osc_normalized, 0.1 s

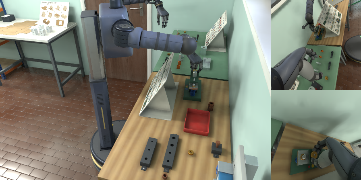R 539 -94 933, 0 1 -100, 60 -80 -1, 20, tips 14 27 124, 24 63 125, 6 62 124, -10 42 56, -22 42 51. L 417 399 1094, 0 0 -100, -33 94 0, 57, tips 15 -11 124, 24 -82 125, 6 -83 126, -10 -40 66, -21 -40 59. Base. Camera -6 -1329 1672, 9 82 -56, 99 -13 -4

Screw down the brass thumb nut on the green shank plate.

[0.002, 0.000, 0.000, 0.007, -0.006, -0.035, 0.89, 0.000, 0.000, 0.000, 0.000, 0.000, 0.000, 0.000, 0.000, 0.000, 0.000, 0.000, 0.000, 0.000, 0.000, 0.000, 0.000, 0.000, 0.000, 0.000, 0.000, 0.000, -0.18, 0.000, 0.000, 0.000, 0.000, 0.000, 0.000, 0.000, 0.000, 0.000, 0.000, 0.000, 0.000, 0.000, 0.000, 0.000, 0.000, 0.000, 0.000]
